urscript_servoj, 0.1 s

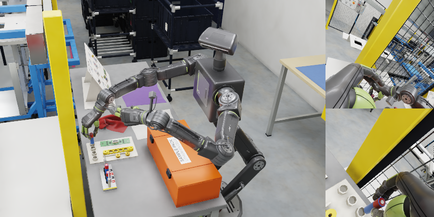R joints 84 -5 -78 31 65 -55 19, 701 33 103, 1 0 -100, 94 34 1, 11, tips 15 34 124, 24 60 125, 6 60 125, -10 42 58, -22 42 52. L joints 68 62 -42 94 113 -50 49, 547 214 367, 1 -94 -33, -100 -1 1, 41, tips 15 -19 125, 24 -75 126, 6 -75 125, -10 -40 66, -22 -39 59. Torso joints 421. Base. Camera 758 1541 1257, -23 -80 -55, -97 25 3
servoj([1.4623, -0.0846, -1.3603, 0.5447, 1.1331, -0.9603, 0.3239]) # right
rq_move(225) # right
set_thumb([0.015, 0.034, 0.124]) # right
set_index([0.024, 0.060, 0.125]) # right
set_middle([0.006, 0.060, 0.125]) # right
set_ring([-0.010, 0.042, 0.058]) # right
set_little([-0.022, 0.042, 0.052]) # right
servoj([1.1923, 1.0817, -0.7371, 1.6446, 1.9700, -0.8801, 0.8607]) # left
rq_move(146) # left
set_thumb([0.015, -0.019, 0.125]) # left
set_index([0.024, -0.075, 0.126]) # left
set_middle([0.006, -0.075, 0.125]) # left
set_ring([-0.010, -0.040, 0.066]) # left
set_little([-0.022, -0.039, 0.059]) # left
set_torso([0.421])
set_base([0.000, 0.000, 0.0000])

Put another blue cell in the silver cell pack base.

servoj([1.4751, -0.0100, -1.3360, 0.6758, 1.1395, -1.0040, 0.3883]) # right
rq_move(255) # right
set_thumb([0.016, 0.041, 0.122]) # right
set_index([0.023, 0.056, 0.124]) # right
set_middle([0.006, 0.056, 0.124]) # right
set_ring([-0.011, 0.042, 0.058]) # right
servoj([1.1861, 1.0785, -0.7349, 1.6502, 1.9713, -0.8665, 0.8665]) # left
set_ring([-0.010, -0.040, 0.065]) # left
set_base([0.000, 0.000, 0.0001])
